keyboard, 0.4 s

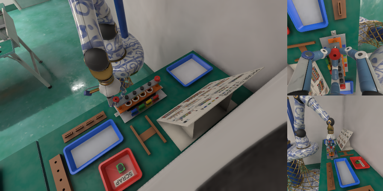R -161 535 318, 0 100 1, 10 -1 100, 25, tips 0 -21 146, 18 11 146, -17 10 146. Base. Camera 678, -5 85 53, 100 5 0

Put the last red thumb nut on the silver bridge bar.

> a1 f6 x15
